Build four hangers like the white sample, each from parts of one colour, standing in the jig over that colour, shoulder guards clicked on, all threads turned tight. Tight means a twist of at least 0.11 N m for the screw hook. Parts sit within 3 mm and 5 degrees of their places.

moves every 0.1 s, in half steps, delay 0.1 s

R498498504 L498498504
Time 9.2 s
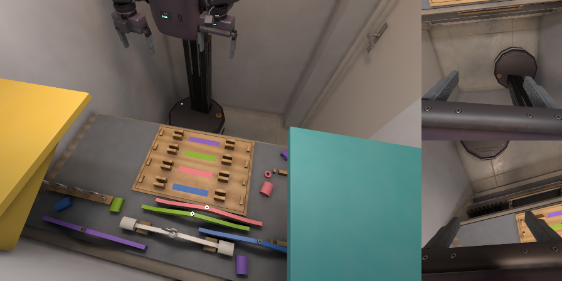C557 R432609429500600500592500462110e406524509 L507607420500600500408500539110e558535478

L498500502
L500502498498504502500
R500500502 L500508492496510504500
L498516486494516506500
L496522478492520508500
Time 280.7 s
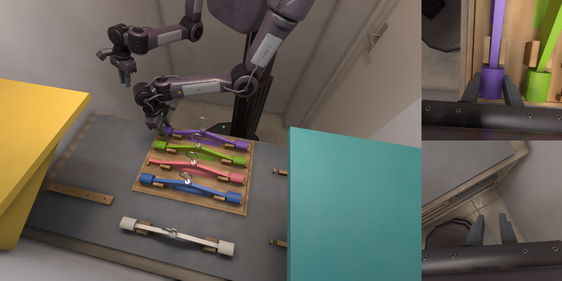C557 R403650426477596484420491560024e480615482 L454672374520598495478500402035e532611387

L506522500
L506530500
L508536498
L508536498
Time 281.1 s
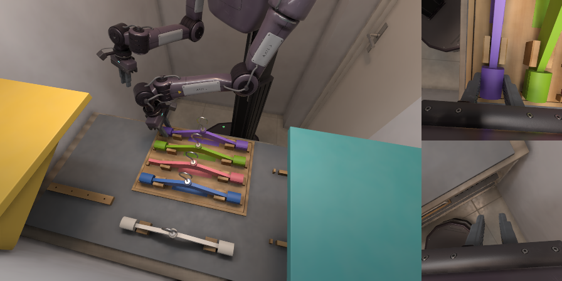C557 R404649426477596484420491560024e480615481 L454672374520598495478499402035e531610387

L508534498
L506518500
L506504500
L504500500
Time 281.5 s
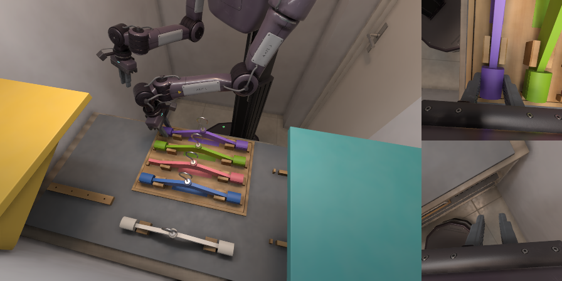C557 R403650426477596484420491560024e480615481 L454672374520598495478500402035e531611387

hold
hold
hold
hold
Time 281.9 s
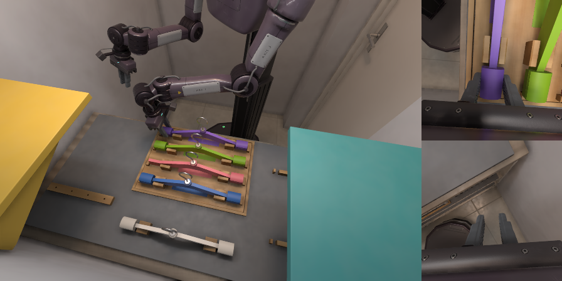C557 R403650426477596484421491560024e480615482 L454672374520598495478500402035e532611387

L504500500500500498513
hold
hold
hold
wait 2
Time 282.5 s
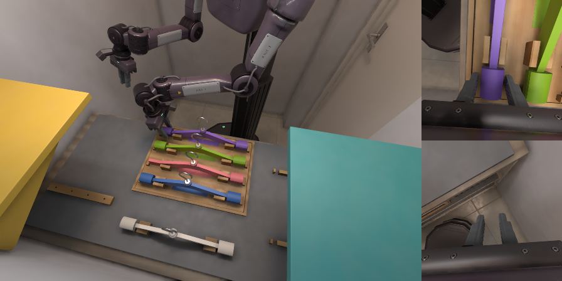C557 R403650426477596484420491560024e480615482 L454672374520598495479500402048e532611387

L502490500
L500476502
L504468504500500502500
L514470507
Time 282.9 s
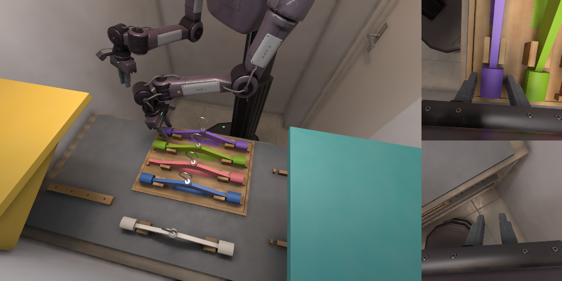C557 R403650426477596484420491560024e480615482 L454670374521598495478500402048e532611386

L529472513502502504500
L545472516502504508500
L565470521502504510500e578520505
L589468526503504512500
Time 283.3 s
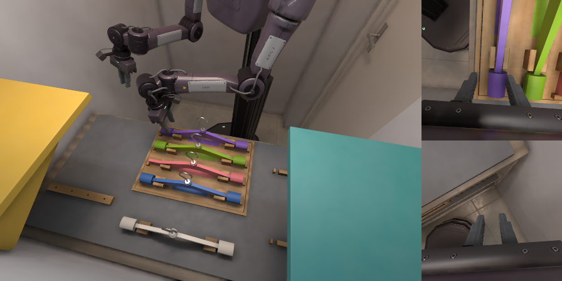C557 R403650426477596484420491560024e480615482 L459663377517598496477500403048e540613385

L607468525503506512500
L617472519504506510500
L622474507504504506500
L624478493504502500500
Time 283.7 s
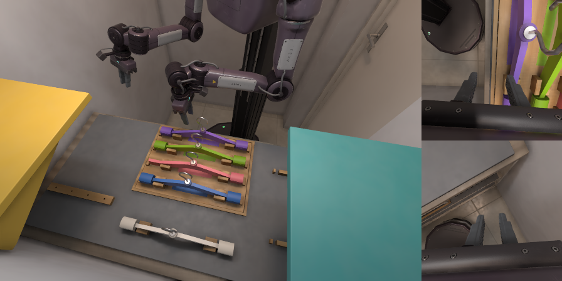C557 R403650426477596484420491560024e480615482 L481657382507600498473500404048e566615386

L623484477504500496504
L620488459504498492500
L616494445504496490500e574468543
L611498433503496488500e556472548
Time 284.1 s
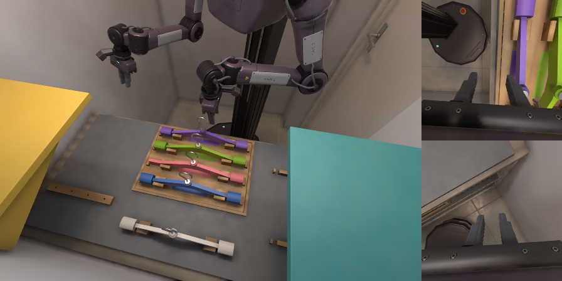C557 R403650425477596484420491560024e480615481 L508652377509600501473503404052e591609389

L607502425501496486500e538476542
L601506420497498488500
L598510414498498490500
L598512410496498490500
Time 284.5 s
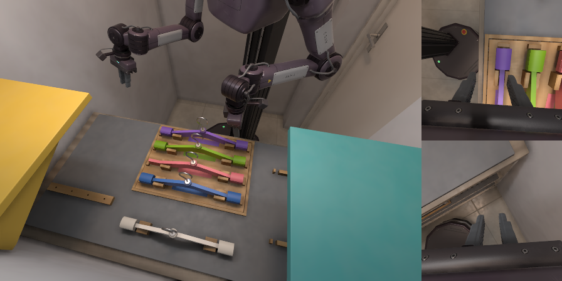C557 R403649425477596484420491560024e480615481 L531652361517599502475506403052e601603401

L594514410494500492500
L592514408494500494500
L590514406496500496500
L588516404494502496500
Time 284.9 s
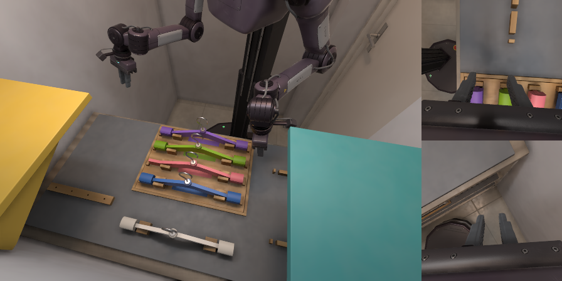C557 R403650425477596484420491560024e480615481 L552655341521598499476505403052e598604408

L586516404
L586514402496502498500
L584514402496504500500
L582512402496506500500
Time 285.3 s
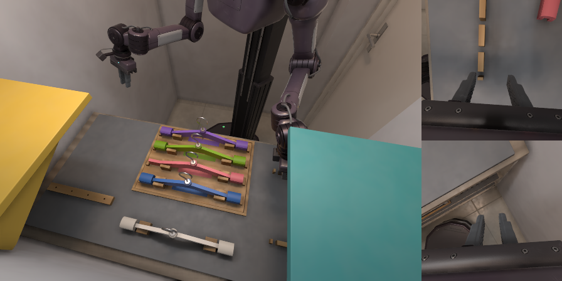C557 R403650425477596484420491560024e480615481 L571658319523597496475502403052e587610405

L580512404498506502500
L576512407500504502500
L566514415500504502500
L555518432498504502500
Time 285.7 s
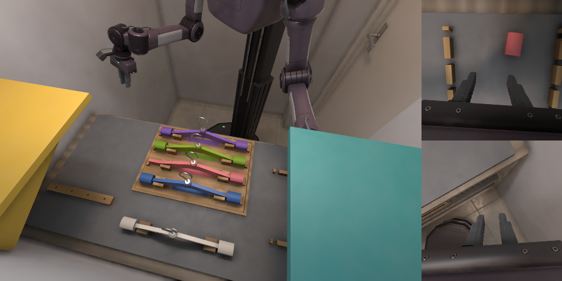C557 R403650425477596484420491560024e480615481 L588660297521598494471501404052e577614389

L540520452498504502500
L525522473
L511518487
L504508498
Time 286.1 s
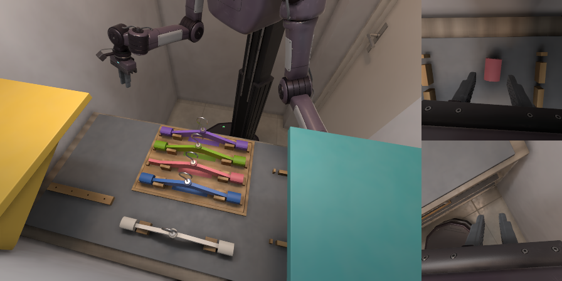C557 R403649425477596484420491560024e480615481 L598664285520598493468500405052e574612378

hold
hold
L500500502
hold
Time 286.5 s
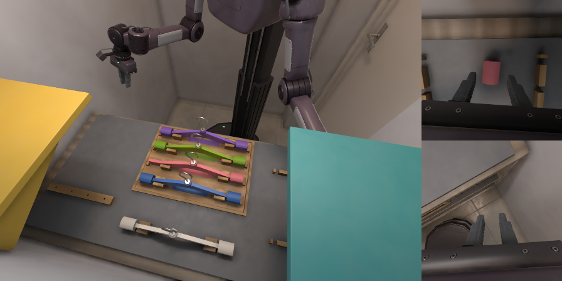C557 R403650425477596484420491560024e480615481 L598666284520598493468500405052e573612377

L500502502
L500510504500502502500
L500520504
L502532502
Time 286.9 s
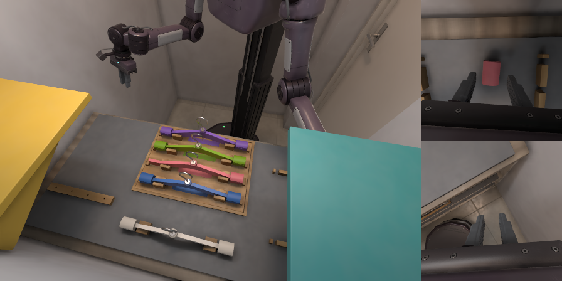C557 R403650425477596484420491560024e480615481 L598668284519598493468500405052e573612377

L504540502500500500500
L504538502
L504530502
L504520502
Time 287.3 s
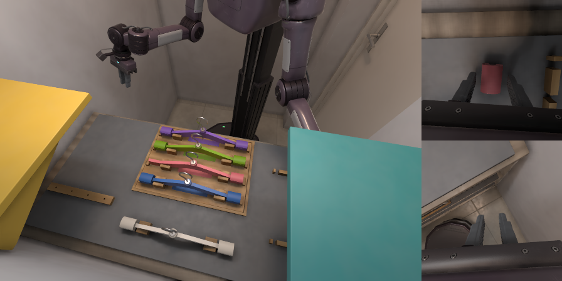C557 R403650425477596484420491560024e480615481 L599676284519598494468500405052e571612376

L502510502500500500460
L500502502500500500460
L500498502500500500460
hold
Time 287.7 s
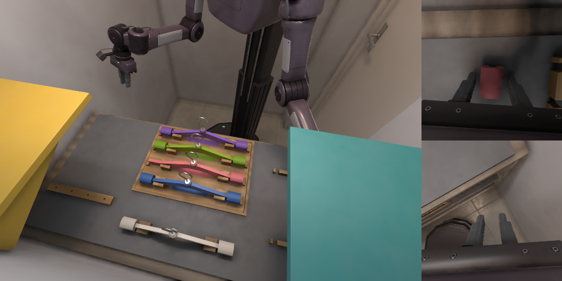C557 R403650425477596484420491560024e480615481 L599679284519598494468500405051e570612375

L500498502500500500460
L500498504500500500490
L500492504500500500490
L498480502500500500490
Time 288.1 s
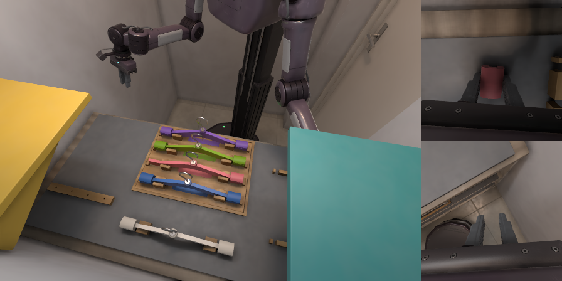C557 R403650425477596484420491560024e480615481 L599678284519598494468501405035e570612375

L484468501
L458464500500500498500
L428464497500498498500
L402464496502498498500
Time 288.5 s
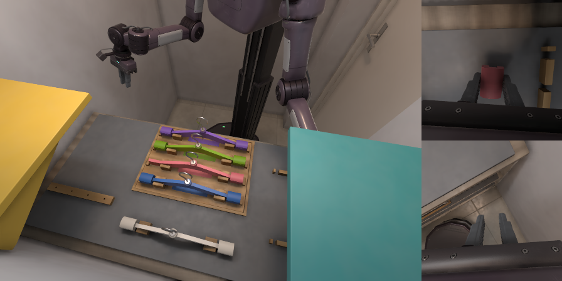C557 R403649425477596484421491560024e480615481 L590671283520598494468501405035e571612376

L386466495502498496500
L378472497
L374474502502498500500
L372474504502496500500
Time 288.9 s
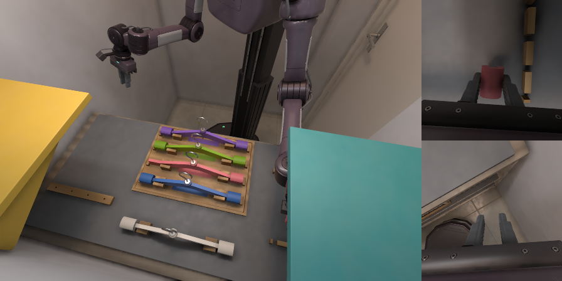C557 R403650425477596484420491560024e480615481 L566665282523597495469502405035e571612373

L372474508
L372474512500498502500
L375474515500498502500
L373476520500498502500
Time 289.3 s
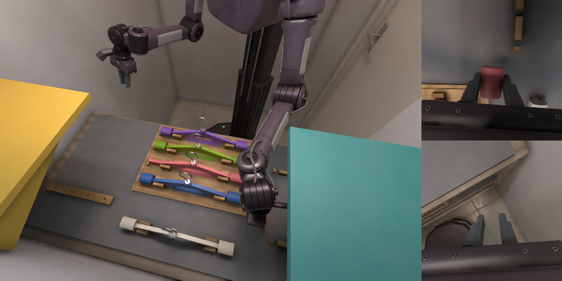C557 R403650425477596484420491560024e480615481 L534659284523597497472503404035e563609364

L373478522500496502500
L373480524502496502500
L373482526
L373484528502498502500
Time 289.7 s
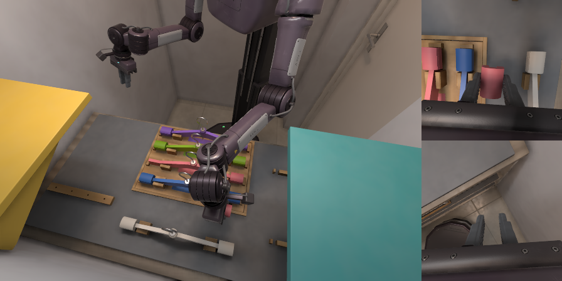C557 R403650425477596484420491560024e480615481 L505655289523597498474504404035e549605358

L377486535502496502500
L380490545
L384496559500498500500
L393502573498498500500
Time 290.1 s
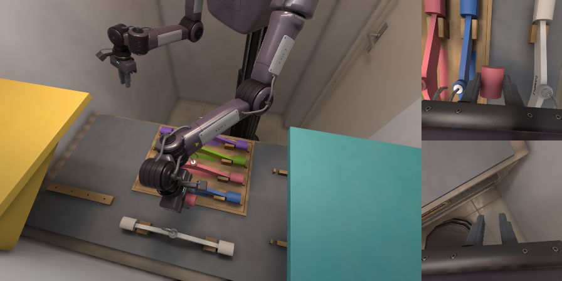C557 R403650425477596484420491560024e480615482 L478654298523597500476506403035e531599357

L404506584496498502500
L414512596
L424518601498498502500e458500544
L432522603496498502500
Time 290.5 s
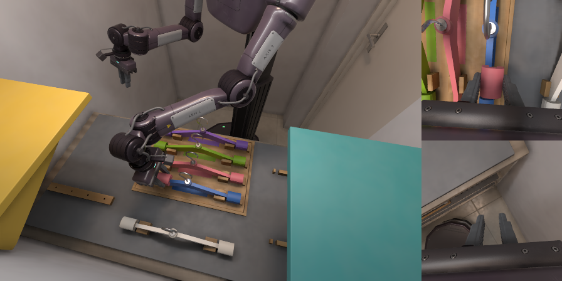C557 R403650425477596484420491560024e480615482 L460656316522598498477504403035e522598363

L444526595496500504500
L457528580
L471526559498500502500
L484524537
